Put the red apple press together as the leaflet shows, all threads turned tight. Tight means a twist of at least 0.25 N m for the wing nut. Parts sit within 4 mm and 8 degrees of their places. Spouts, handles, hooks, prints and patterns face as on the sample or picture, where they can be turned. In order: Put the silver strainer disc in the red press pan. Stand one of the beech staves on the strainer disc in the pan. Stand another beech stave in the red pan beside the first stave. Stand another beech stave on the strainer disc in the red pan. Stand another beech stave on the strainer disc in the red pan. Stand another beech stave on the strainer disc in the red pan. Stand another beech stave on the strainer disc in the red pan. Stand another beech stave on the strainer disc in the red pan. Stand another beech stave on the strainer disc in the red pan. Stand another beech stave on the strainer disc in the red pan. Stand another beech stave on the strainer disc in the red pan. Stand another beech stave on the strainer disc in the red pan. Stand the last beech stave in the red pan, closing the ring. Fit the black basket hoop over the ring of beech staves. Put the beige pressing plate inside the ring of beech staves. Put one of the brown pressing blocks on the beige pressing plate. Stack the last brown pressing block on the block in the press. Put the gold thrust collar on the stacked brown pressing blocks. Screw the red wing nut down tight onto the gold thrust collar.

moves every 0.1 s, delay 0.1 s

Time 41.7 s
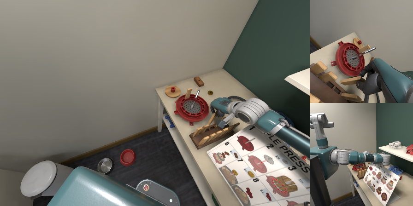C553 R579635335522597512454499589000t515536624i518555626m507544567r490540559l479539554e619574237

R454488533501487500500e483499543
R453494532501487500500e480499543
R456499536501487501500t503514495m500501498r499501499l500501499
R462502542501486501500
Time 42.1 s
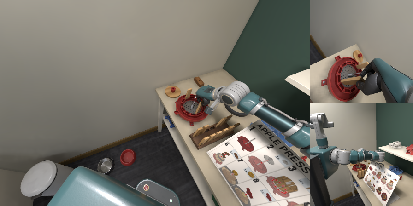C553 R559630350519597517437498577000t515535624i516555626m507544564r490541557l479540552e610574258

R471504546501487500500
R478504547501488500500r500502499l500501499
R485503539501490501500
R490502528501493501500
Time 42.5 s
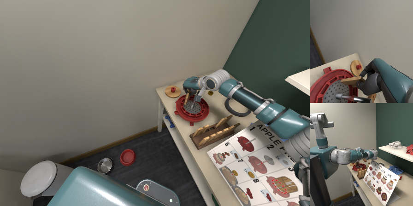C553 R548632369514597521424497565000t515535624i516555626m507545563r490543556l478542551e597576274

R496501513501496500500
hold
R499499499
hold
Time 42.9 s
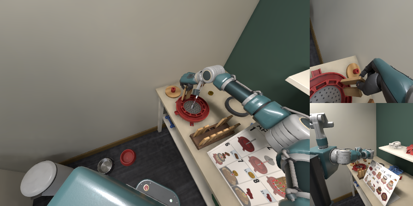C553 R547632375513597522421496561000t515535624i516555626m507545563r490543556l478542551e594577277

hold
R501501499500502500500
R503503497500503500500
R503504496500504500500
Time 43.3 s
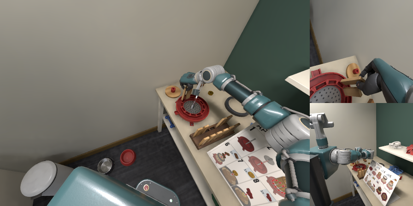C553 R547633375513597522422496562000t515535624i516555626m507545563r490543556l478542551e594577276

R502503497500504500500
R501504498
R500505499
R499507499
